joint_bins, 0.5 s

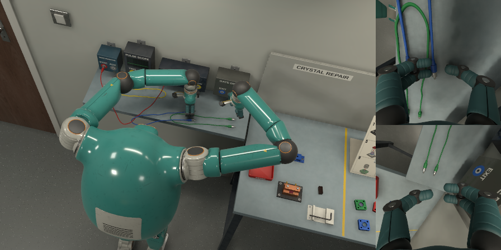R joints 70 98 -49 124 93 -80 16, 415 -345 144, 29 0 -96, 81 53 24, 18, tips 0 -18 130, 12 17 130, -12 17 130. L joints 94 8 -71 63 85 -89 -91, 441 -133 7, -6 -2 -100, 96 26 -7, 22, tips 0 20 129, 12 -19 131, -12 -19 130. Torso joints 478. Base. Camera -660 -280 1650, 52 7 -85, 22 -97 6

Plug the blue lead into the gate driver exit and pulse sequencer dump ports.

128 128 128 128 128 128 128 36 128 128 128 128 128 128 128 128 128 128 128 123 129 119 132 130 45 128 128 128 128 128 128 128 128 128 128 128 128 128
